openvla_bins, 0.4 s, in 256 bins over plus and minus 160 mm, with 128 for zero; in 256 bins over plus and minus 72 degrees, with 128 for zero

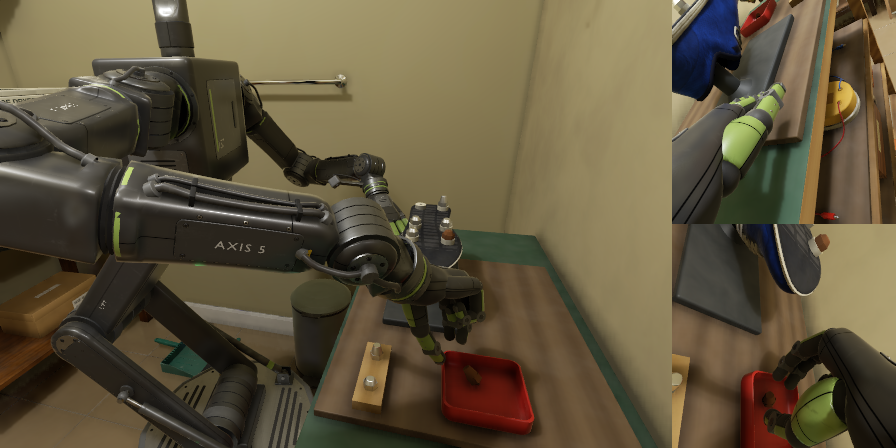R 141 152 469, 31 91 26, 67 -41 62, 28, tips 14 26 124, 23 69 125, 6 68 125, -10 41 60, -22 40 54. L 112 66 897, 6 97 24, -26 -21 94, 29, tips 56 -104 74, 26 -141 100, 5 -154 101, -18 -145 97, -40 -123 85. Base. Camera 400, -2 -92 -38

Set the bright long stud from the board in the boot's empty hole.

85 121 148 143 157 160 75 128 128 128 128 128 128 128 128 128 128 127 133 128 128 128 128 128 128 128 128 128 35 128 128 128 128 128 128 128 128 127 128 128 128 128 128 128 128 128 128
